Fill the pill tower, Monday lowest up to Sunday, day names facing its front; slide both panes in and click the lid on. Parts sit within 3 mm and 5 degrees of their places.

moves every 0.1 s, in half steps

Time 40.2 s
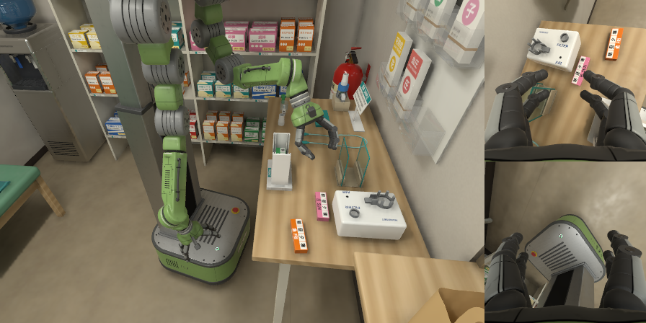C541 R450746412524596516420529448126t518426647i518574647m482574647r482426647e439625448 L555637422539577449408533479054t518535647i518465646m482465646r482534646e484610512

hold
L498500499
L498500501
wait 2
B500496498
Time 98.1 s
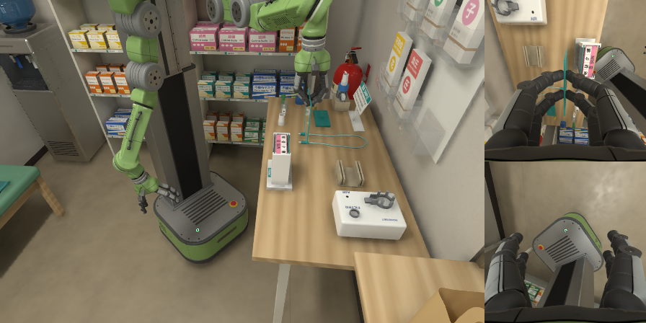C541 R407724448528596504405529490126t518426647i518574647m482574647r482426647e412601484 L542604441507600499401507511000t519505646i518492646m482493646r482506646e502558505

L370508509500498506500e443532529
Re498498499 L391522507e458540523
L427532507e473534515
L461532505503500503500e485522508
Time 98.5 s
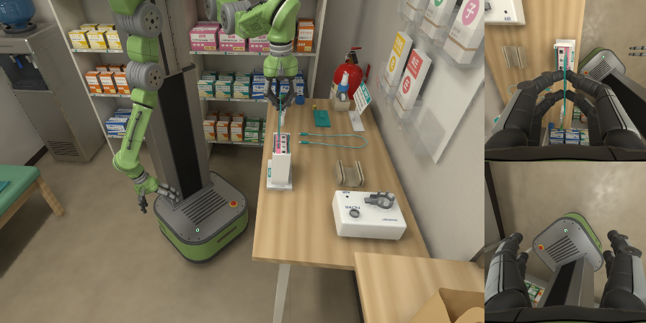C541 R407724448528596504405529489126t518426647i518574647m482574647r482426647e413601484 L523608442505600499401505510000t519505646i518492646m482493646r482506646e492565511

L482520503e495510503
Le500500500
hold
hold
L499500502
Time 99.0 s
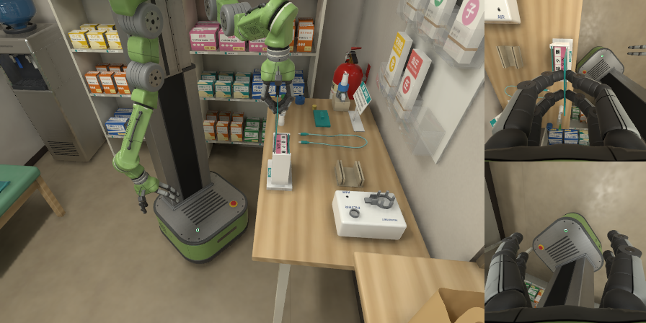C541 R407724448528596504405529490126t518426647i518574647m482574647r482426647e413602484 L522610442504600500401504510000t519505646i518492646m482493646r482506646e492567511

L498504501498502499500
L498508501498504499500
L498510501
L498510501
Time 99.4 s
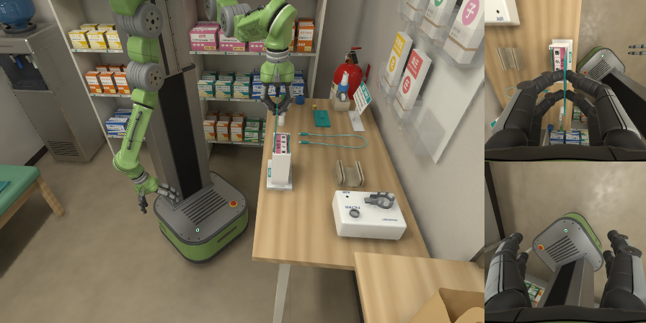C541 R407724448528596504405529490126t518426647i518574647m482574647r482426647e413602484 L522612441504600499401504512000t519505646i518492646m482493646r482506646e491568511

L498506501
L499506502
L499506502
L499508502
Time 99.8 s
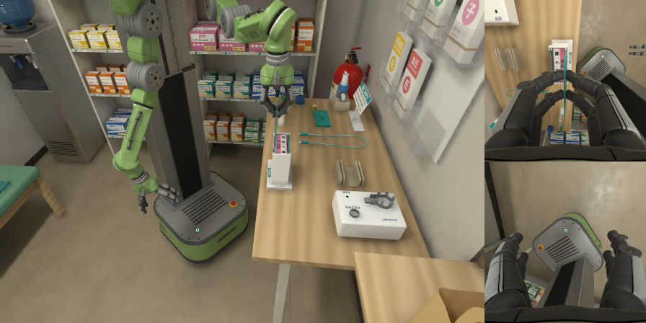C541 R407724448528596504405529490126t518426647i518574647m482574647r482426647e413602484 L522613441504600499401504512000t519505646i518492646m482493646r482506646e491569511

L499506504
L499504504
hold
hold
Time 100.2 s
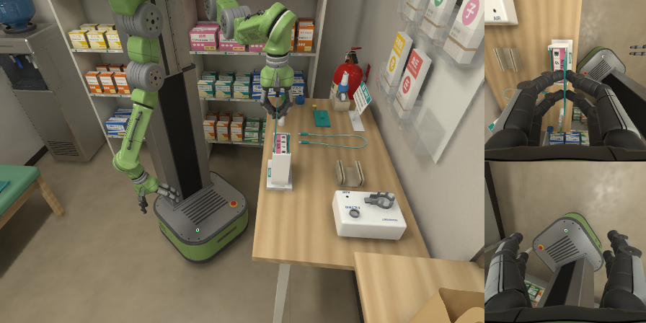C541 R407724448528596504405529490126t518426647i518574647m482574647r482426647e413602484 L522614441504600499401504512000t519505646i518492646m482493646r482506646e491570512

hold
L499528502
L499560502
L499584502
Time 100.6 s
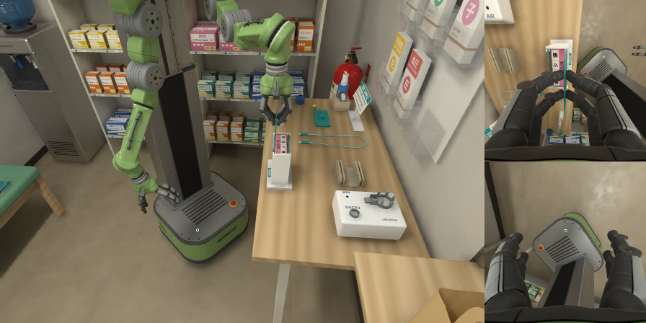C541 R407724448528596504405529490126t518426647i518574647m482574647r482426647e413602484 L522622441504600500401504512000t519505646i518492646m482493646r482506646e491572512

L499586502
L498588501
L498582501
L498564501
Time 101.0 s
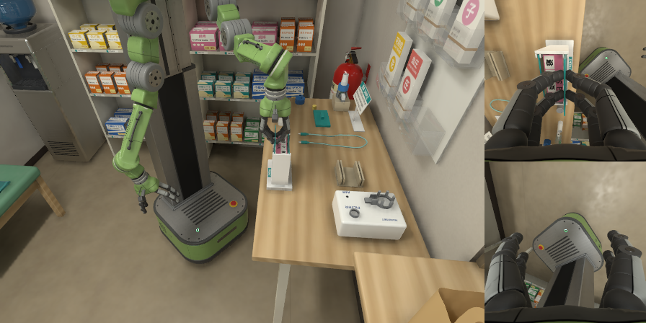C541 R407724448528596504405529490126t518426647i518574647m482574647r482426647e413602484 L521640441504600500401504512000t519505646i518492646m482493646r482506646e491580513

L499542504t500487493i500518490m500519490r500482490
Re500498500 L499522504t500496498i500507497m500507497r500493497e498518506
Lt500501500i500499500m500499500r500501500
Lt500501500i500499500r500501500
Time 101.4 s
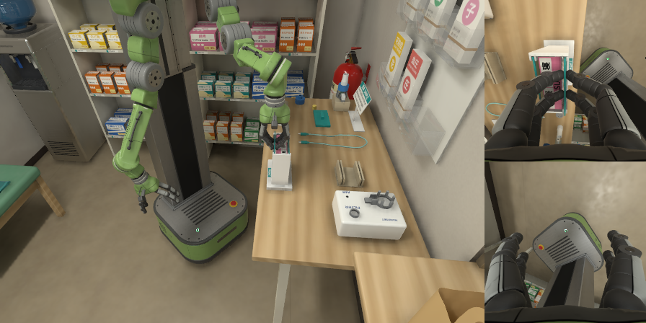C541 R408724448528596504405529490126t518426647i518574647m482574647r482426647e413602484 L521644441504600499401504512000t519507647i518491646m482492646r482508647e490583514

L499500502t500502500i500498500m500498500r500501500
Lt500502500i500498500m500498500r500502500
Lt500506500i500494500m500494500r500505500
Lt500506500m500492501r500506500
Li500494501m500491501
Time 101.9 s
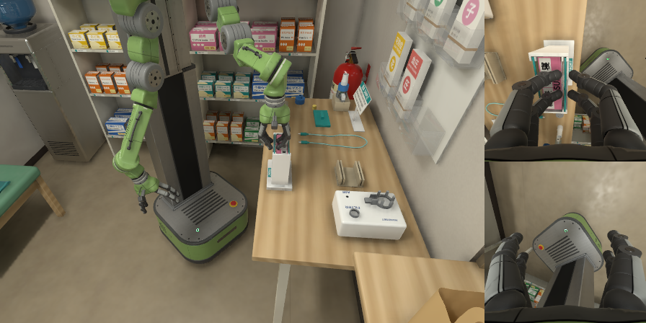C541 R407724448528596504405529490126t518426647i518574647m482574647r482426647e413602484 L521644441504600499401504512011t519513647i518486646m482487646r482513647e490583513

L499494502m500493501
L504470507t500501500m500494501
L516446515496500499500i500499500m500499500
L551442532487500494500i500502500m500502500
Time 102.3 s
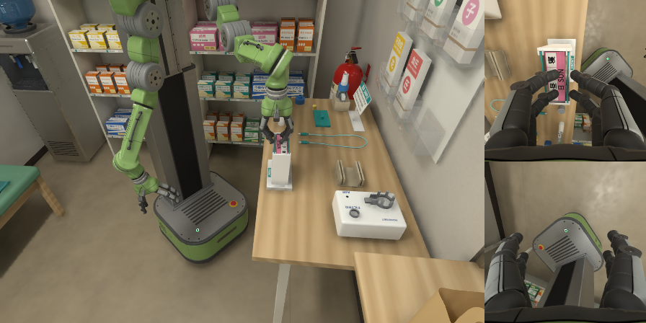C541 R407724447528596504405529490126t518426647i518574647m482574647r482426647e413602484 L524637443505600497401505512015t519515647i518483647m482482647r482515647e491582515

L585458549477500487500t500503500i500498500m500500499r500503500
L607480560466500475500t500509500i500493500m500494500r500509500
L615494562459498464500t500511500i500490500m500491500r500511500
L614500570459498456500
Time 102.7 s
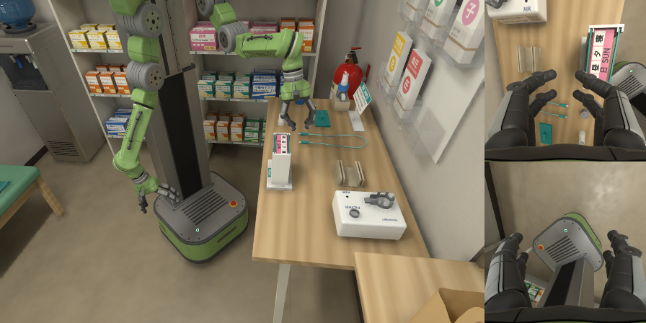C541 R408724448528596504405529490126t518426647i518574647m482574647r482426647e413602484 L546633454523594473404526508031t519524647i518477647m482477647r482523647e488587530

L612500580466498454500
L602502590478496456500
L596502596491494462500
L590502603502492471500
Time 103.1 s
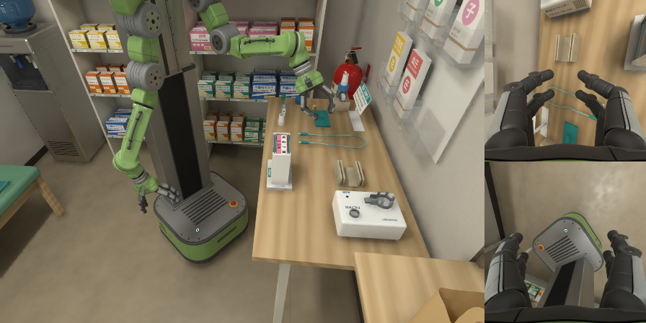C541 R407724448529596503405529490126t518426647i518574647m482574647r482426647e413602484 L568633472547580463414551501036t519526647i518474647m482474647r482526647e479593543

L584500609512492481500
L576502615518492489500
L568500621521492494500
L558502624525492508500
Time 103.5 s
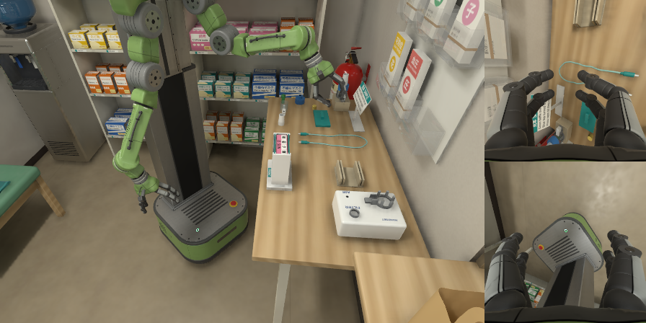C541 R407724448528596504405529490126t518426647i518574647m482574647r482426647e413602484 L583633496554580475417556503036t519526647i518474647m482474647r482526647e479594543

L549504628529492521500
Re500498500 L541516627530494538500e585486482
L531528624529496550500
L515550617524498558500
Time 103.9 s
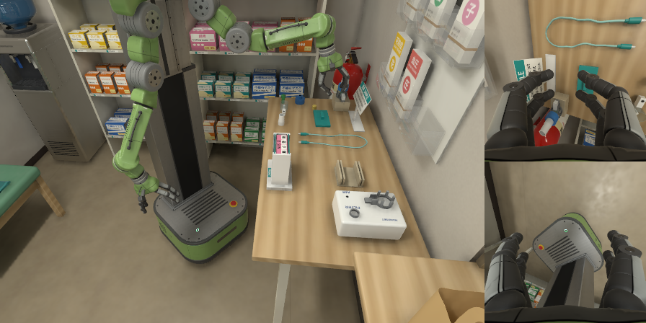C541 R407724448529596503405529490126t518426647i518574647m482574647r482426647e413602484 L589637519534593491407535508036t519526647i518474647m482474647r482526647e493591540

L496572603519500556500
L485596577511500545500
L482606551505498533500
L487596528503500518500
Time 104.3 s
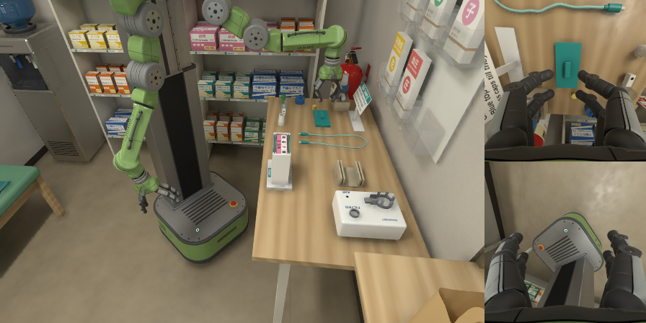C541 R408724448528596503405529490126t518426647i518574647m482574647r482426647e413602484 L587658537500600499400500509036t519526647i518474647m482474647r482526647e509589541

L495570511
L498538501
hold
hold
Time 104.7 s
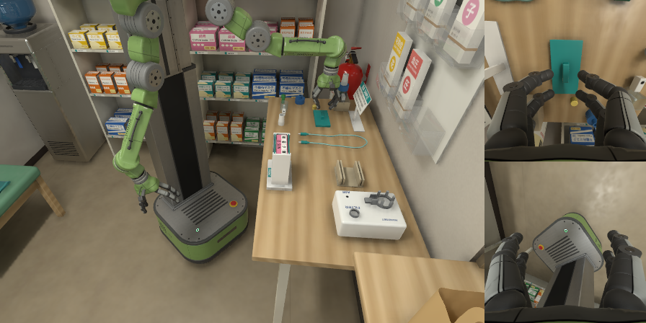C541 R408724448528596504405529490126t518426647i518574647m482574647r482426647e413602484 L587665538500600500401500510036t519526647i518474647m482474647r482526647e511590541

hold
hold
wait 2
L499498498
hold
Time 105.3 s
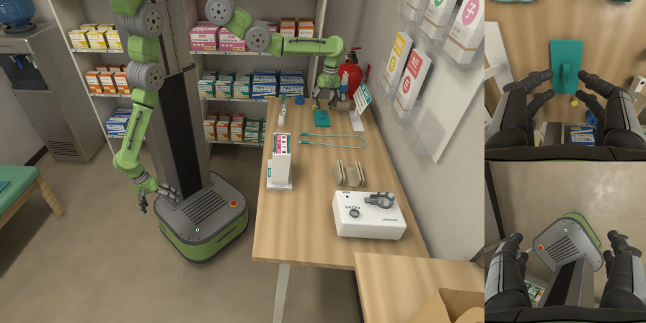C541 R408724448528596504405529490126t518426647i518574647m482574647r482426647e413602484 L587665537500600500401500510036t519526647i518474647m482474647r482526647e510590541

hold
hold
L498526501t500495500i500505500m500505500r500495500
L498552501
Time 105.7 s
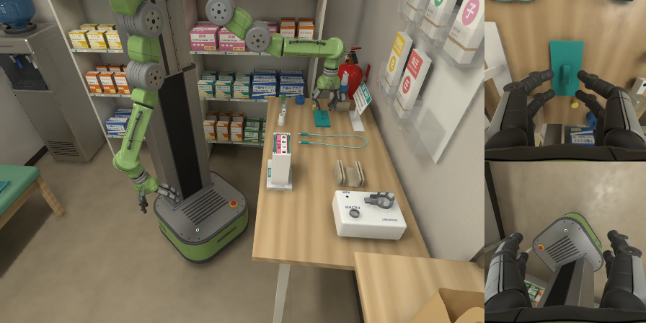C541 R408724448528596504405529490126t518426647i518574647m482574647r482426647e413602484 L587669537500600500401500510032t519524647i518476647m482476647r482524647e511591541

L498562501t500495500i500505500m500505500r500495500
L498552499t500495499i500508498m500508498r500492498
L498534501t500498500i500502500m500502500r500498500
L498514501t500495500i500505500m500505500r500495500
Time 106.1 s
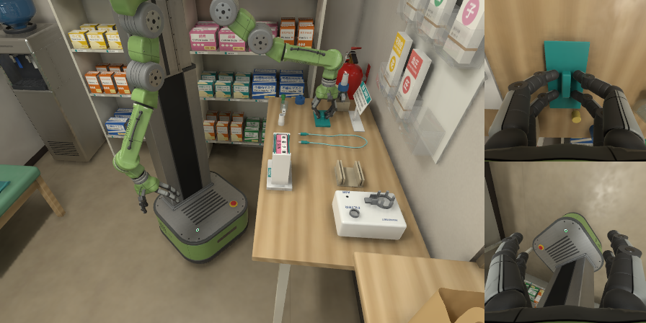C541 R408724448528596504405529490126t518426647i518574647m482574647r482426647e413602484 L587678537500600500401500510021t519519646i518482646m482482646r482518646e513593541

Li500503501r500497501
L496498499t500496500i500504500m500504500r500496500
Lt500495500i500505500m500505500r500495500
Li500505500r500495500
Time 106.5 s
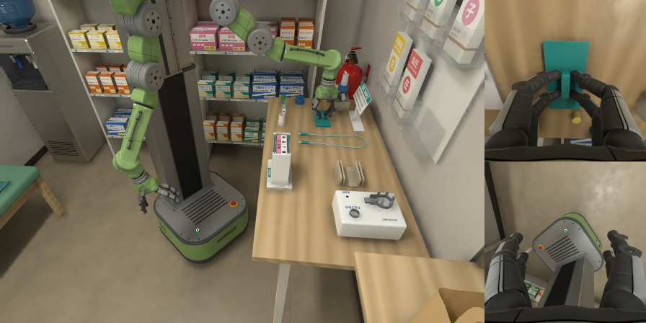C541 R408724448528596504405529490126t518426647i518574647m482574647r482426647e413602484 L586678537500600500401500510012t519514647i518486647m482486647r482514647e513593541

Lt500495500i500505500m500504500r500495500
Lt500495498i500508497m500507497r500493497
L498494501t500487494i500520490m500519491r500481491
L498468501t500480489i500530482m500530483r500471483
L500436500t500478488i500531481m500531482r500470482
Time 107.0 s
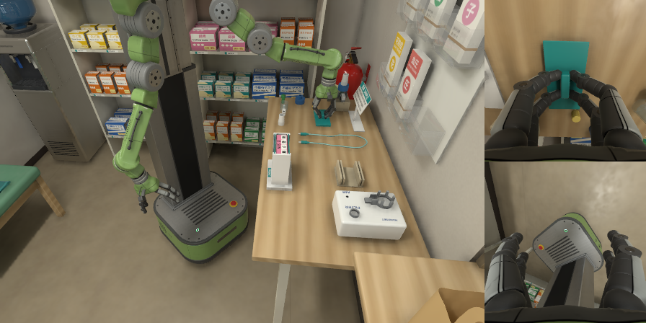C541 R408724448528596504405529490126t518426647i518574647m482574647r482426647e413602484 L586676537500600500401500510008t519512646i518488646m482488646r482512646e512592541

L498402499i500530482m500530483
L493382496t500480489r500471484
L488372486
L480376471e485472493
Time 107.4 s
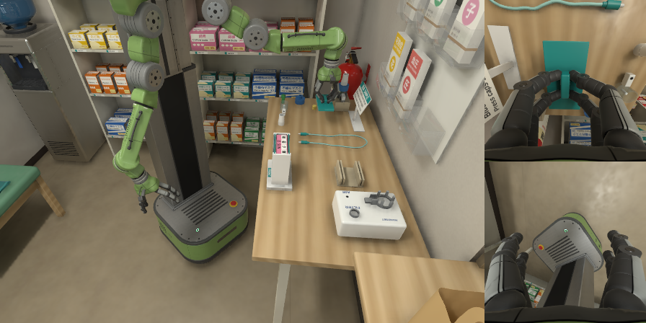C541 R408724448528596504405529490126t518426647i518574647m482574647r482426647e413602484 L586654536501600500401501510008t519512646i518488646m482488646r482512646e508588541

L467388450e479474487
Re500500500 L456404432
L443430414
L433454402
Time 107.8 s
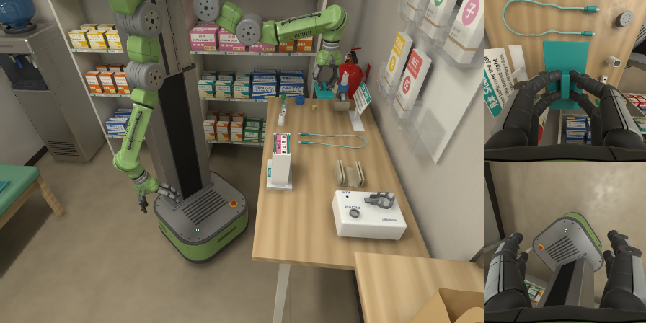C541 R408724448528596504405529490126t518426647i518574647m482574647r482426647e412602484 L578634523501600500401501510008t519512646i518488646m482488646r482512646e502583538

L429474395
L429488391
L429498391
L429500391
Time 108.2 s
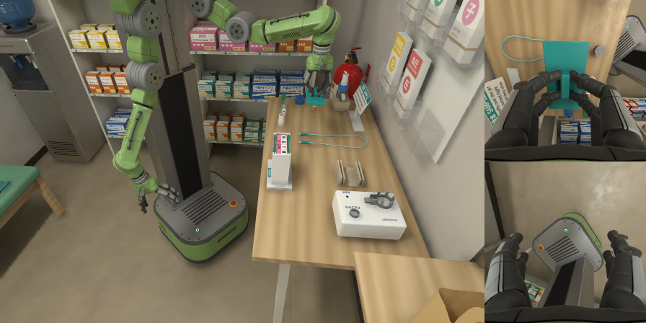C541 R407724448528596504405529490126t518426647i518574647m482574647r482426647e413602484 L564631501501600500401501510008t519512646i518488646m482488646r482512646e495580535

L429500391
L427500390
L427502390e496496472
L429500391e500496465
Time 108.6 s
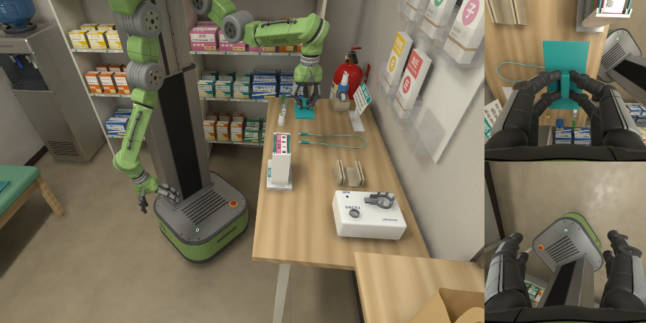C541 R407724448528596504405529490126t518426647i518574647m482574647r482426647e413602484 L549631479501600500401501510008t519512646i518488646m482488646r482512646e493579530

L429500391e502494459
L429500391e504490451
L430506393e504492447
L433514402e502496446
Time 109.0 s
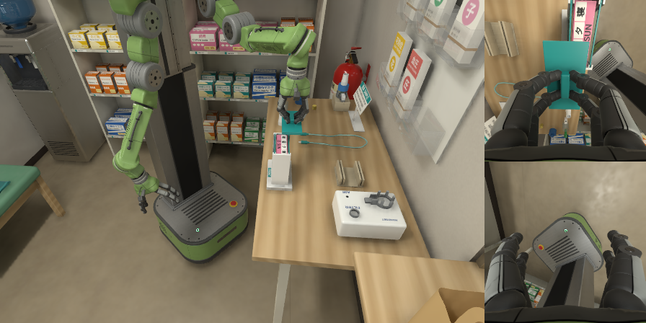C541 R407724448528596504405529490126t518426647i518574647m482574647r482426647e413602484 L535632457500600500401500510008t519512646i518488646m482488646r482512646e493577521

Re501500502 L451526429e500506458
L469532457
L488524484
hold
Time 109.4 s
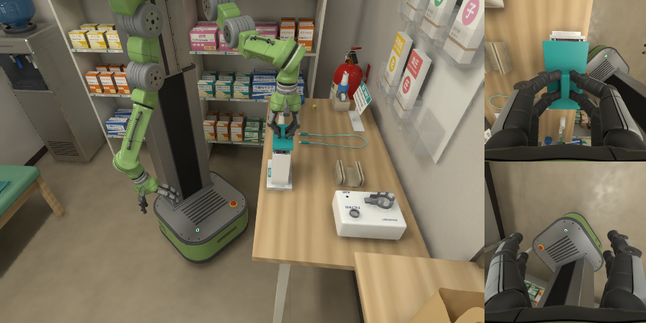C541 R407724447528596504405529490126t518426647i518574647m482574647r482426647e413602484 L528637446500600500401500510008t519512646i518488646m482488646r482512646e493578515

hold
hold
hold
hold
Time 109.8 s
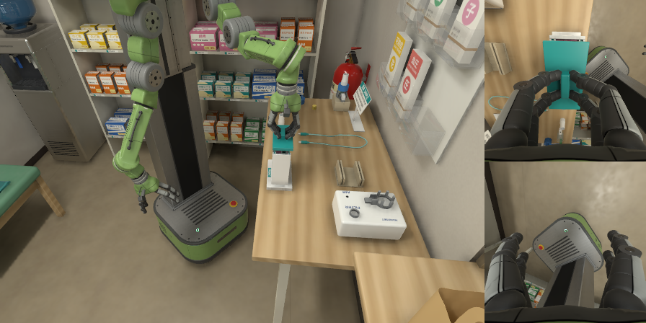C541 R407724448528596504405529490126t518426647i518574647m482574647r482426647e413602484 L529637446500600500401500510008t519512646i518488646m482488646r482512646e493578515

hold
L499500504
hold
hold
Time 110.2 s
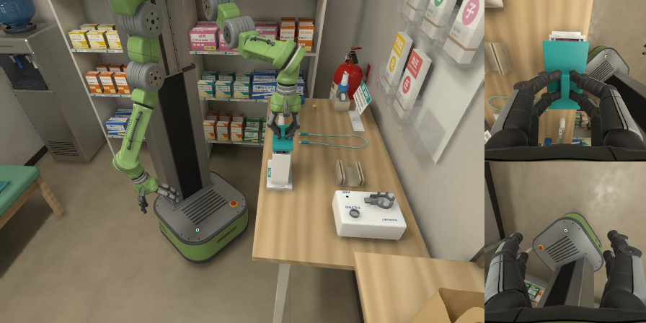C541 R407724448528596504405529490126t518426647i518574647m482574647r482426647e413602484 L529638446500600500401500510008t519512646i518488646m482488646r482512646e493579515

hold
L498502493
L496506486
L496508486498500499500
L497506491
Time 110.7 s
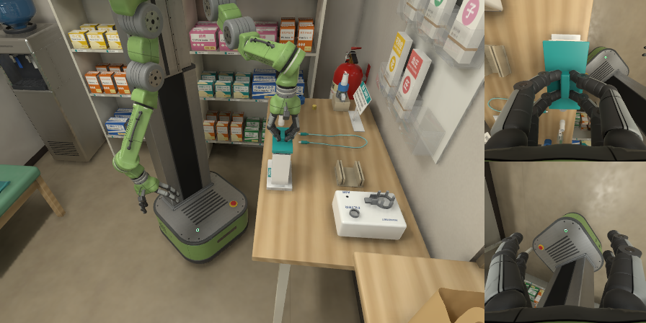C541 R407724448528596504405529490126t518426647i518574647m482574647r482426647e413602484 L528638445500600500401500510008t519512646i518488646m482488646r482512646e494579514

L497504497
L498502499
L499506502
L499506502
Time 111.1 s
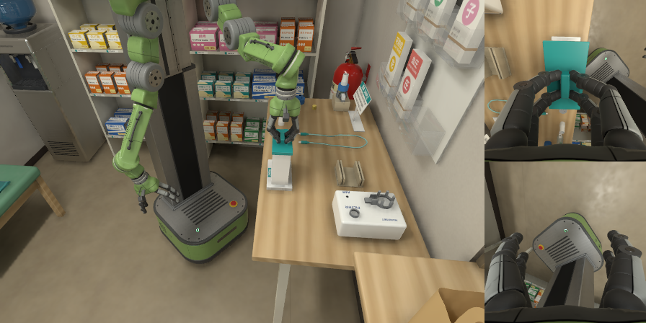C541 R407724448528596504405529490126t518426647i518574647m482574647r482426647e413602484 L528640443500600499401500510008t519512646i518488646m482488646r482512646e494579513

L499508502
L499506502
L499504502
L499500502
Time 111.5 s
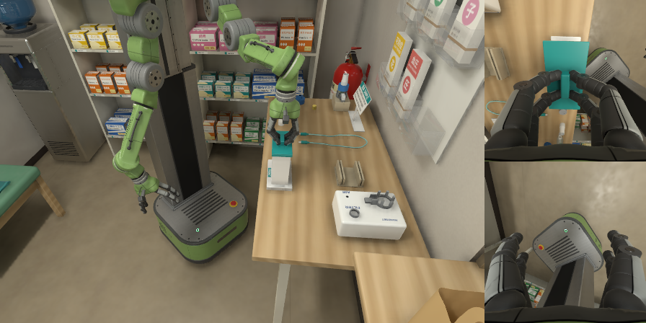C541 R407724448528596504405529490126t518426647i518574647m482574647r482426647e413602484 L528642443500600499401500510008t519512646i518488646m482488646r482512646e494580513

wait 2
L499504502
L499508502
L499512502
L499518502
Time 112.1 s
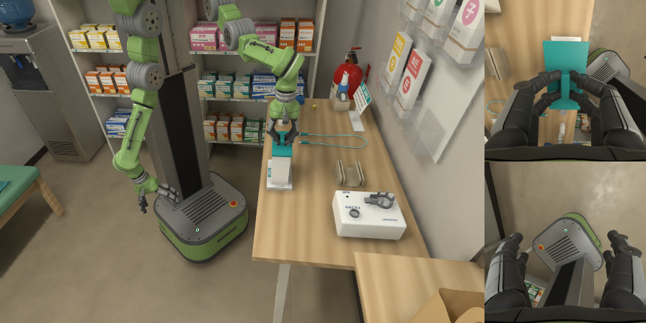C541 R407724448529596504405529490126t518426647i518574647m482574647r482426647e413602484 L528642443500600499401501510008t519512646i518488646m482488646r482512646e494580513

L499522502
L499526502
L499526502
hold
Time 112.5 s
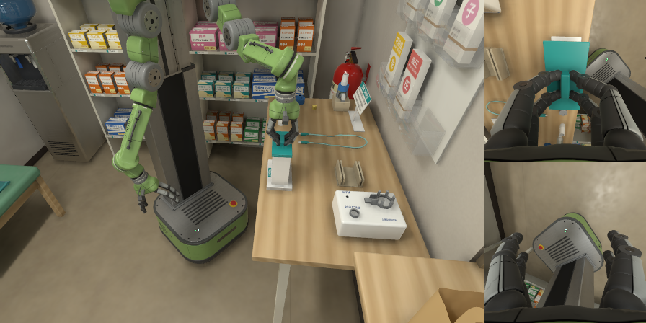C541 R407724448529596503405529489126t518426647i518574647m482574647r482426647e413602484 L528642443501600498401501510007t518512646i518488646m482488645r482512645e494580513

hold
L501518502
L499512502
L499504502
L499498502
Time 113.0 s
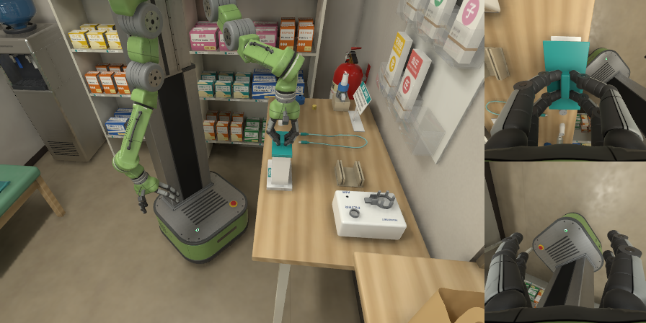C541 R407724448528596504405529490126t518426647i518574647m482574647r482426647e413602484 L528642443500600499401500510007t519512646i518488646m482488645r482512645e494580513

L499496502
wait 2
L499494502
L499492502
hold
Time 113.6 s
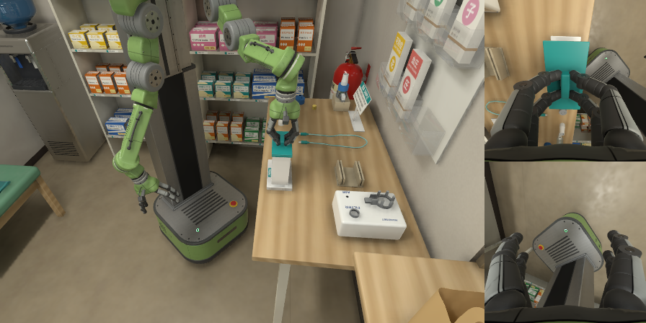C541 R407724447528596504405529490126t518426647i518574647m482574647r482426647e413602484 L528642443500600499401500510008t519512646i518488646m482488645r482512646e493580513

L499492502
hold
hold
hold
L499498502i500530483r500470483
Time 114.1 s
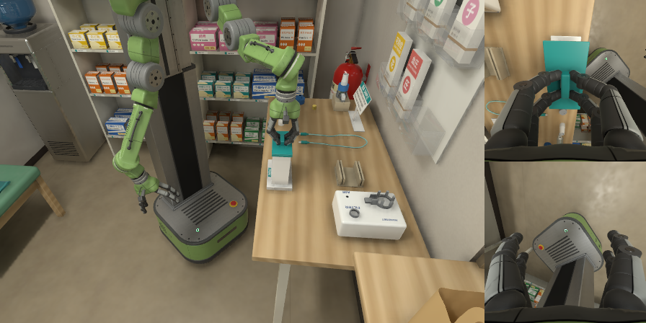C541 R408724448528596504405529490126t518426647i518574647m482574647r482426647e413602484 L528642444500600499401500510008t519512646i518488646m482488645r482512646e493580514

L499504502t500484492i500523488m500523488r500477488
Lt500495498i500508497m500508497r500492497
Lt500501500i500499500m500499500r500501500
Lt500501500i500499500m500499500r500501500
Lt500502500i500499500m500499500r500502500
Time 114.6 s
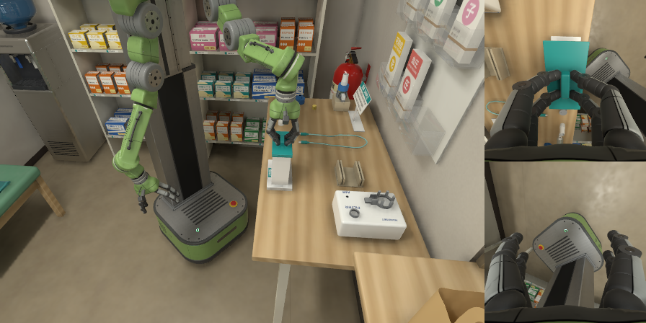C541 R407724448529596504405529490126t518426647i518574647m482574647r482426647e413602484 L528642443500600499401501510011t519513646i518486646m482487646r482513646e494580513

Lt500502500i500498500m500498500r500502500
Lt500504500i500495500m500495500r500505500
Lt500505500i500493500m500494500r500506500
Li500493500m500493501r500507501
Lt500504501i500494501m500494502r500506502
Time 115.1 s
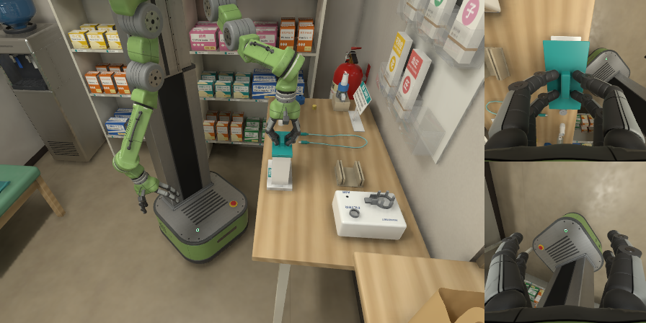C541 R407724448528596504405529490126t518426647i518574647m482574647r482426647e413602484 L528642443500600499401500510020t519518646i518482646m482483645r482518645e494580513

L498496501t500506501i500492501m500492502r500508502
L498472501t500510501i500491501m500485501r500515501
L501444504496500499500t500513500i500488500m500480500r500520500
L515430513488500490500t500514500i500487500m500485499r500515499
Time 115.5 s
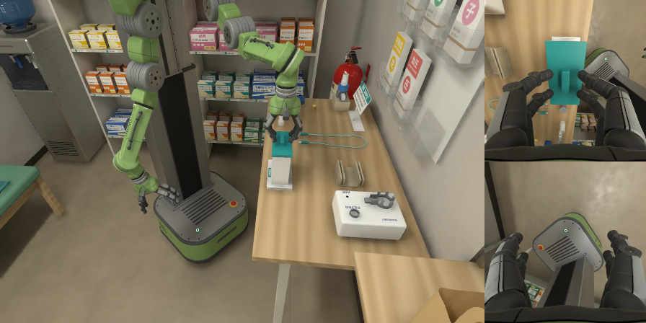C541 R408724447528596504405529490126t518426647i518574647m482574647r482426647e413602484 L528637443501600498401501510041t519529647i518472647m482469647r482531647e493578514

L528436525476500482500t500501500i500499500m500501500r500499500
L540448535464500472500t500502500i500498500m500502500r500498500
L549460540458500466500t500505500i500494500m500497500r500503500
L554468543457500464500t500510500i500490500m500491500r500509500
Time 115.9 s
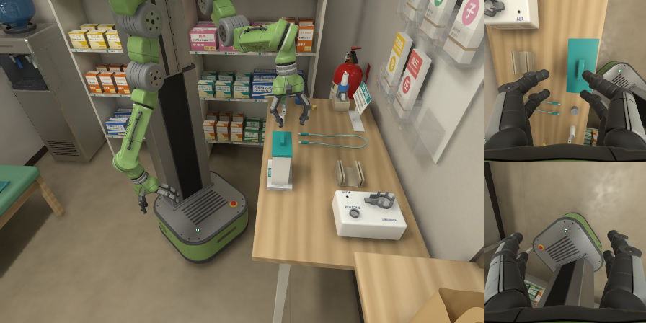C541 R407724448529596504405529490126t518426647i518574647m482574647r482426647e413602484 L536625449518595476402520508053t519535647i518466647m482465647r482535647e487582529

L552474541456500466500
L545480532463500470500
L532486524473500477500
L517492513485500487500
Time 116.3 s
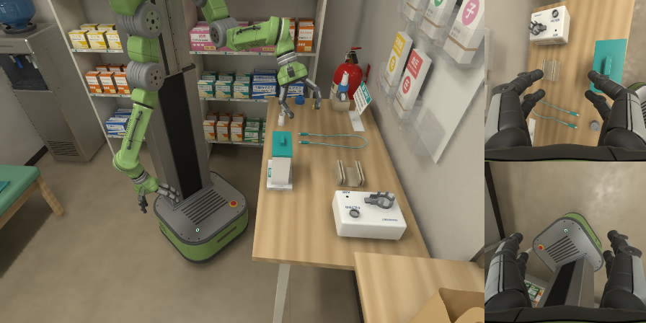C541 R407724448529596503405529490126t518426647i518574647m482574647r482426647e413602484 L546620455535581453408540500069t519542647i518458647m482457647r482543647e478587544

hold
L502500501
hold
hold
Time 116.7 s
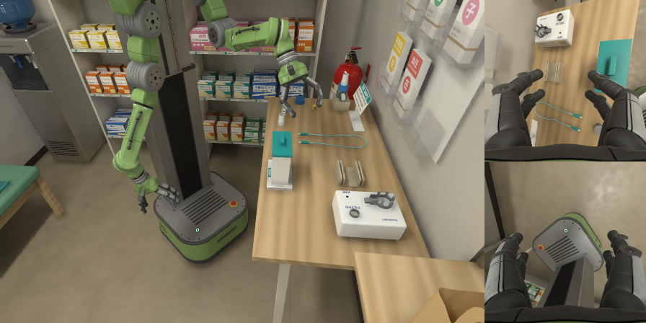C541 R407724448528596504405529490126t518426647i518574647m482574647r482426647e413602484 L547620455537579451409542499069t519542647i518458647m482457647r482543647e477588545

hold
hold
hold
hold
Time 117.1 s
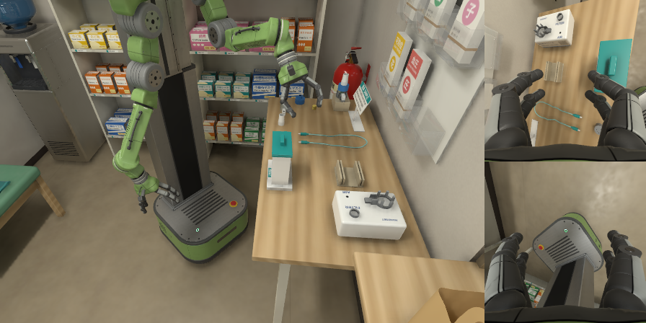C541 R407724448528596504405529490126t518426647i518574647m482574647r482426647e413602484 L547620455537579451409542499069t519542647i518458647m482457647r482543647e477588545

hold
hold
hold
hold
